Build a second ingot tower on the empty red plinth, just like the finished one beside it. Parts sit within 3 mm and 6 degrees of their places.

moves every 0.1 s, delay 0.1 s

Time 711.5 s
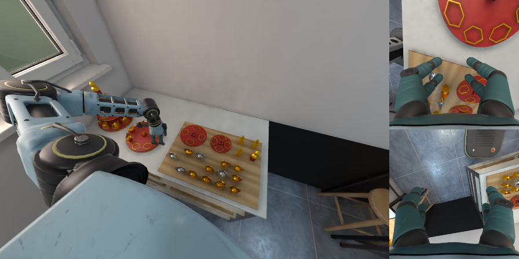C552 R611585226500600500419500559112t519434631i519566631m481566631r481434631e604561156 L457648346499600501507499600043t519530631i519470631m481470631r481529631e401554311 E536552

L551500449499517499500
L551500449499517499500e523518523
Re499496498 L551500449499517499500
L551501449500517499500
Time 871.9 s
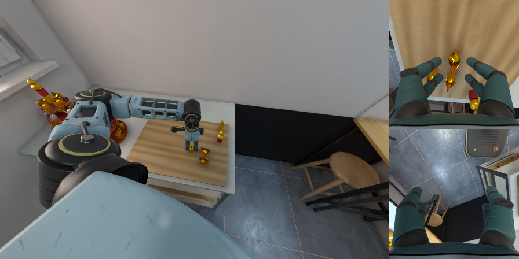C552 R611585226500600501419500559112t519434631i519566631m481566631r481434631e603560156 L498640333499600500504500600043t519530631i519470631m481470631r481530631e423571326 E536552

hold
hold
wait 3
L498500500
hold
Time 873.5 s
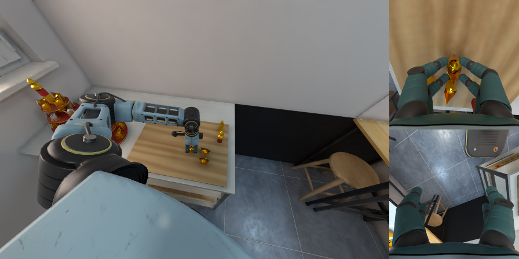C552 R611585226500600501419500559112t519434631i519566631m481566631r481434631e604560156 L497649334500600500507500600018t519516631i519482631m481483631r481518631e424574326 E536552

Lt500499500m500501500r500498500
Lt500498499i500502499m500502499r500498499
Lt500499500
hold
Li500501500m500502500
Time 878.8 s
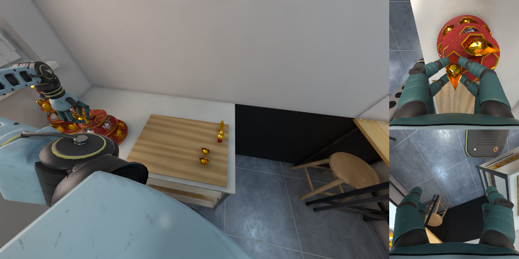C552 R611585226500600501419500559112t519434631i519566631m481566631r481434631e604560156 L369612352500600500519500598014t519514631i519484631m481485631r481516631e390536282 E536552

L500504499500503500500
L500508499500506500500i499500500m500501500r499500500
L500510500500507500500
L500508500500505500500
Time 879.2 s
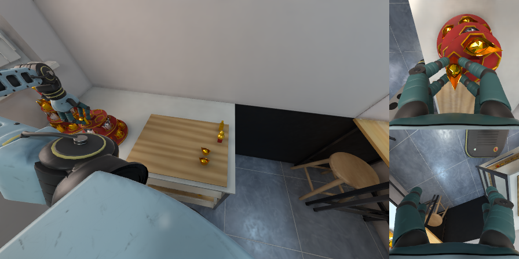C552 R611585226500600501419500559112t519434631i519566631m481566631r481434631e604560156 L369614352500600500523500597014t518515631i519484631m481485631r481516631e390536282 E536552

L500506500500503500500
L501503499
hold
L501500499
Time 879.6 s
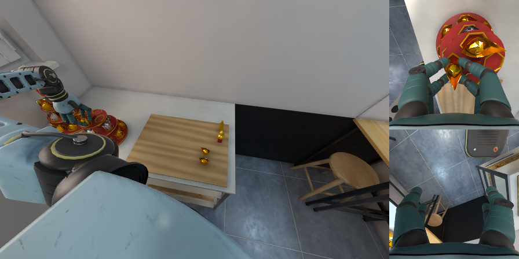C552 R611584226500600501419500559112t519434631i519566631m481566631r481434631e604560156 L369616352500600500526500597015t518515631i519484631m481485631r481516631e390537283 E536552

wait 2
Lm499500500
hold
Lt500502500i500498500m500498500r500502500
Lt500505500i500495500m500495500r500505500
L500496499t500512500i500489500m500489500r500511500e499502497
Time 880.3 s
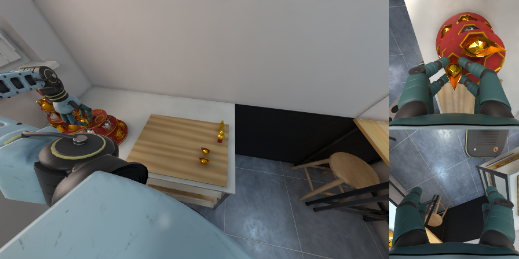C552 R611585226500600501419500559112t519434631i519566631m481566631r481434631e604560156 L369616352500600500526500596015t518515631i519483631m481484631r481516631e390537283 E536552

L500490499t500514500i500488500m500487500r500512500
L501478499t500510500
L504468499
L516466498
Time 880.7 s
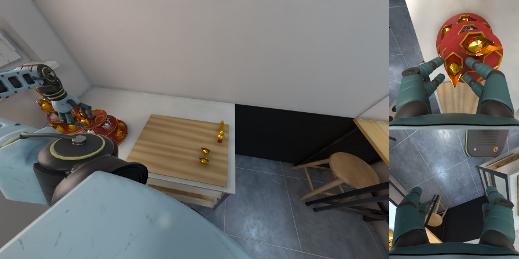C552 R611585226500600501419500559112t519434631i519566631m481566631r481434631e604560156 L369613352500600500526500596041t518529631i519472631m481472631r481528631e390537282 E536552

L530471497500501500500
L547483496500502500500
L561494495e501492488
L569504494500502499500
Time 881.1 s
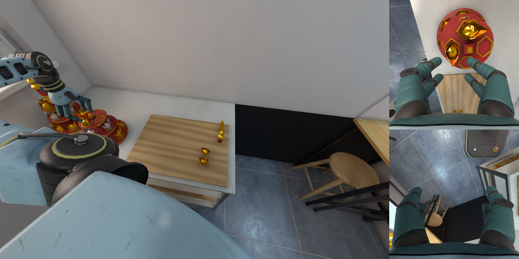C552 R611585226500600501419500559112t519434631i519566631m481566631r481434631e604560156 L377604352499600500527500596044t518530631i519470631m481470631r481530631e391532278 E536552

L572511493500502499500
L573515492500502499500
L573518491500502499500
L574518491500502499500
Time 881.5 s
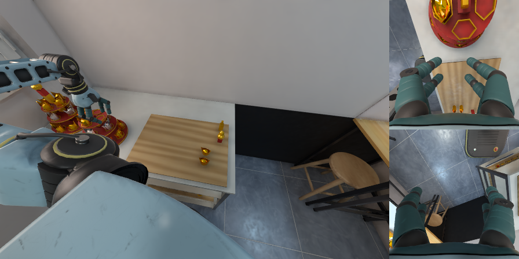C552 R611585226500600501419500559112t519434631i519566631m481566631r481434631e604560156 L399606350499600501529500596044t518530631i519470631m481470631r481530631e391530276 E536552

L574518491500503498500e502506520
L573517490e502510525
L573517490499502498500
L573517489500502499500
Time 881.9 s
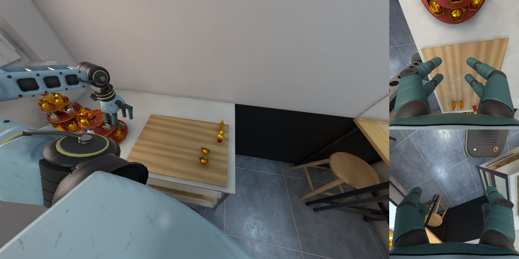C552 R611584226500600501419500559112t519434631i519566631m481566631r481434631e604560156 L422612347499600501532500595044t518530631i519470631m481470631r481530631e391531282 E536552

L572517489500502499500
L572517489500503499500
L572517488
L572517487500502499500
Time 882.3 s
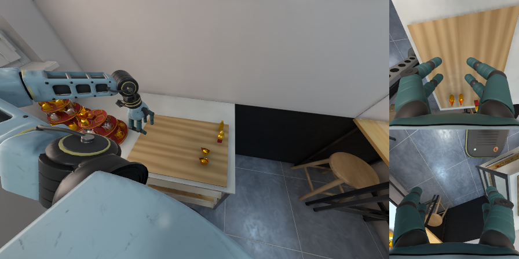C552 R611585226500600501419500559112t519434631i519566631m481566631r481434631e604560156 L446617344499600500534500594044t518530631i519470631m481470631r481530631e394537295 E536552

L571516487500502499500
L571516486500502499500
L571516486500502499500
L571516486501502499500
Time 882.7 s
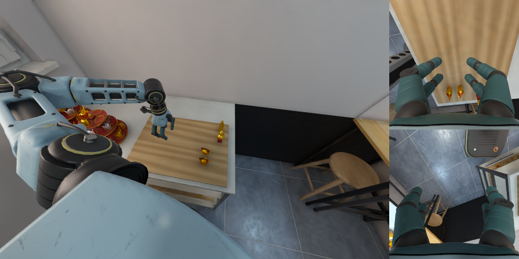C552 R611585226500600501419500559112t519434631i519566631m481566631r481434631e604560156 L469623340499600500536501593044t518530631i519470631m481470631r481530631e401550311 E536552

L571516485501502499500
L571517484501502499500e558546533
L569518484500502499500
L564520485500503499500
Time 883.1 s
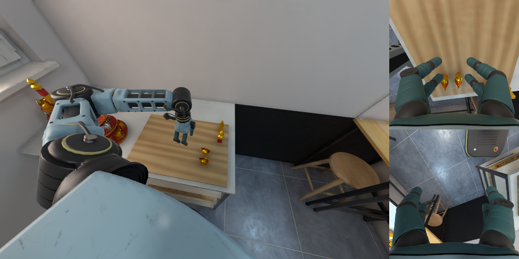C552 R611585226500600501419500559112t519434631i519566631m481566631r481434631e604560156 L492629335499600500538500592044t518530631i519470631m481470631r481530631e417567324 E536552

L556522487
L540523490
L525522493501501499500
L511518496
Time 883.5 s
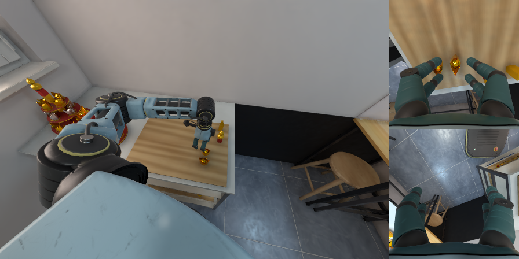C552 R611584226500600501419500559112t519434631i519566631m481566631r481434631e603560156 L511635331499600499540501591044t518530631i519470631m481470631r481530631e435577329 E536552

L503512498
L500507499
hold
hold
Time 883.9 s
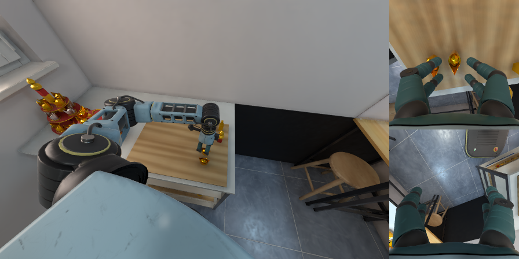C552 R611584226500600501419500559112t519434631i519566631m481566631r481434631e604560156 L514640330500600500541500591044t518530631i519470631m481470631r481530631e438580329 E536552

L499500500
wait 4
L498500500
hold
hold
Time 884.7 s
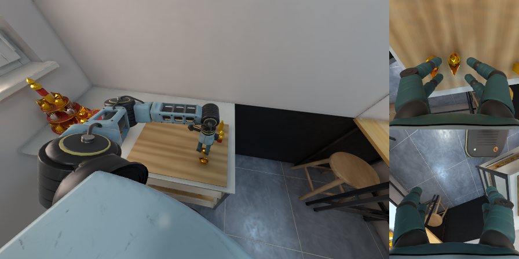C552 R611584226500600501419500559112t519434631i519566631m481566631r481434631e603560156 L514641330500600500541500591044t518530631i519470631m481470631r481530631e438580329 E536552

hold
hold
L499510500t500488500i500512500m500512500r500488500
L498520500
L498526500t500488500i500512500m500512500r500488500
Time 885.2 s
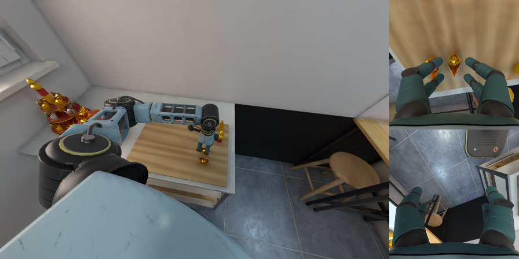C552 R611584226500600501419500559112t519434631i519566631m481566631r481434631e603560156 L514642330500600500541500591033t518524631i519475631m481475631r481525631e438580329 E536552

L498526500500501500500t500498499i500503499m500504499r500496499
L499519500t500498499i500503499m500504499r500497499
L499513500t500498499r500498499
Lt500497500i500503500m500503500r500497500
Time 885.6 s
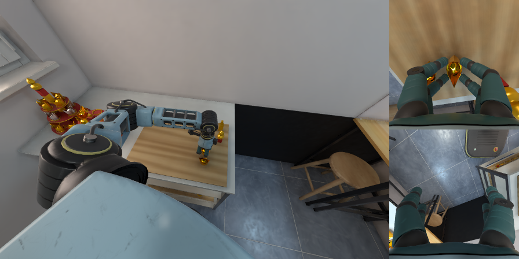C552 R611584226500600501419500559112t519434631i519566631m481566631r481434631e603560156 L514650330500600500541500591019t518517630i519482630m481483631r481517630e438583328 E536552

Li500502500m500502500r500498500
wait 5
L499498499
L499490499
L498481500
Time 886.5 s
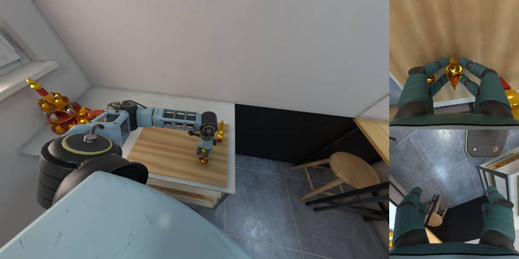C552 R611584226500600501419500559112t519434631i519566631m481566631r481434631e604560156 L514651331500600500542500591015t518515631i519484630m481484631r481516631e438583327 E536552

L494471501
L487467503500499500500
L471467508500498500500
L454469513500497500500
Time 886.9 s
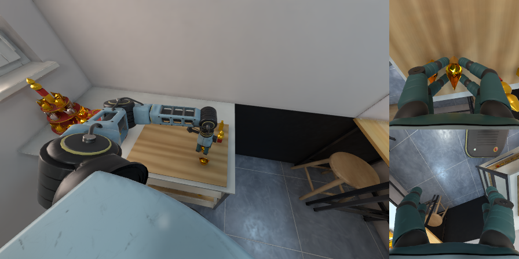C552 R611585226500600501419500559112t519434631i519566631m481566631r481434631e603560156 L512643331500600500541500591015t518515631i519484630m481484631r481516631e436580328 E536552

L441473517
L434477519499497500500
L431480519499497501500
L430481520499497501500
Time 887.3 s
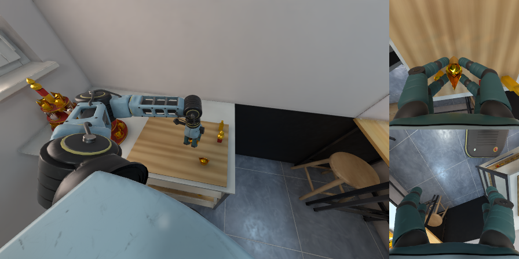C552 R611584226500600501419500559112t519434631i519566631m481566631r481434631e604560156 L496634336501600501539499592015t518515631i519484630m481484631r481516631e421570325 E536552

L430481519500497501500
L430481520500497501500
L430481520500497501500
L430480520500497500500
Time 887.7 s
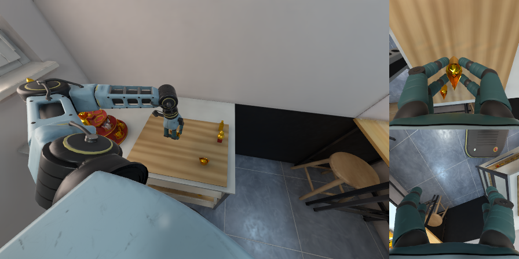C552 R611584226500600501419500559112t519434631i519566631m481566631r481434631e604560156 L474628342500600500535500594015t518515631i519484630m481484631r481516631e405555315 E536552

L430480520500497500500
L430481519500496500500e482468463
L430481519500496501500
L431481519
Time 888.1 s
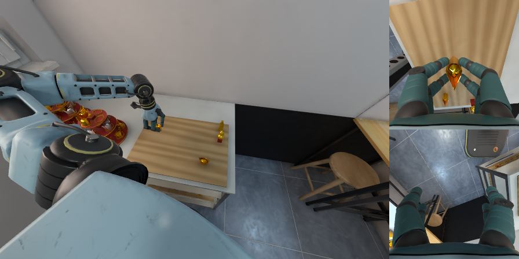C552 R611584226500600501419500559112t519434631i519566631m481566631r481434631e604560156 L452622349501600500532500595015t518515631i519484630m481484631r481516631e397541303 E536552

L431481519500497501500
L431481519500497501500
L430481519500496501500
L430481519e496497487
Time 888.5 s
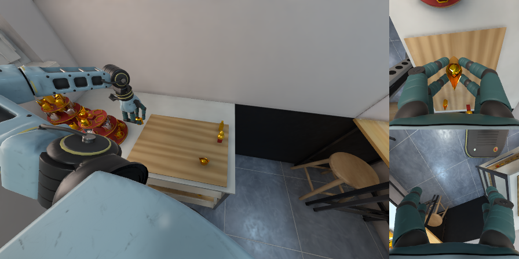C552 R611585226500600501419500559112t519434631i519566631m481566631r481434631e604560156 L429616356500600500529500596015t518515631i519484630m481484631r481516631e394536294 E536552

L430481519501497500500
L431481519501497500500
L431481519501497501500
L431482519500496501500
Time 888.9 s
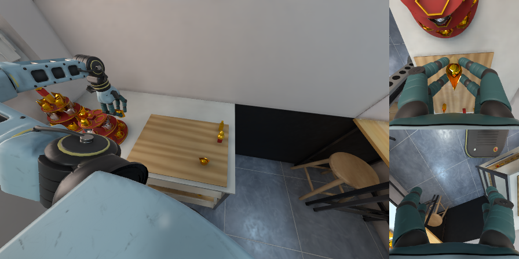C552 R611585226500600501419500559112t519434631i519566631m481566631r481434631e604560156 L407610363501600500525500597015t518515631i519484630m481484631r481516631e393535290 E536552

L432485519
L435490518500497501500
L444498516
L455507512501498502500
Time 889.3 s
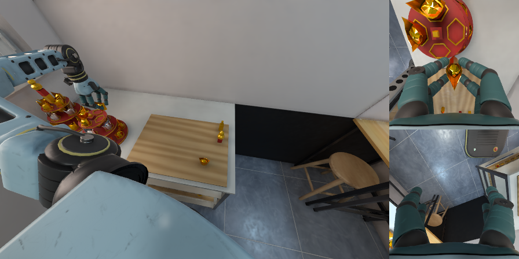C552 R611585226500600501419500559112t519434631i519566631m481566631r481434631e604560156 L382605370502600500522500598015t518515631i519484630m481484631r481516631e394539296 E536552

L471516508501498502500
L485520504
L494518501
L499513500
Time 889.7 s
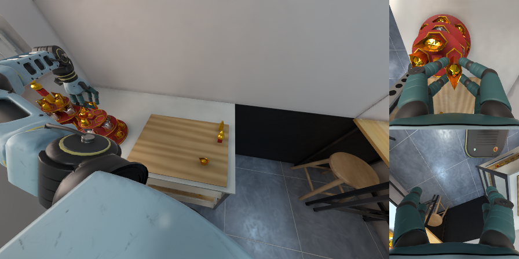C552 R611585226500600501419500559112t519434631i519566631m481566631r481434631e604560156 L373610373501600500520500598015t518515631i519484630m481484631r481516631e396542301 E536552

L500507499500500501500
hold
hold
hold
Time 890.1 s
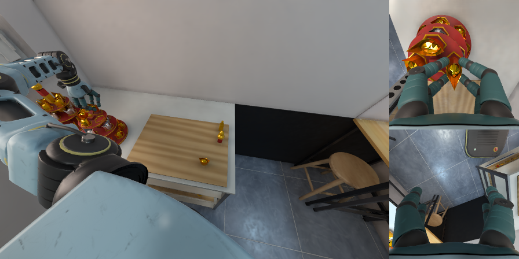C552 R611585226500600501419500559112t519434631i519566631m481566631r481434631e604560156 L373612373500600500520500598015t518515631i519484630m481484631r481516631e396543301 E536552

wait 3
L501499499
L502498499
hold
hold
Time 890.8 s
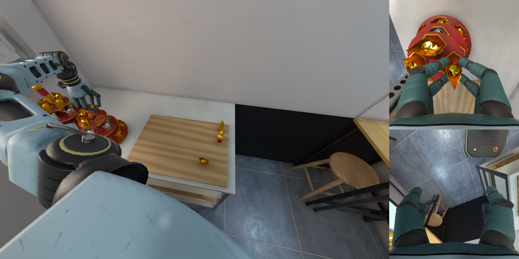C552 R611585226500600501419500559112t519434631i519566631m481566631r481434631e604560156 L373612373500600500520500598015t518515631i519484630m481484631r481516631e396543301 E536552

L500499498
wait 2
L500503499500501500500
L500507499500503500500
L500509499
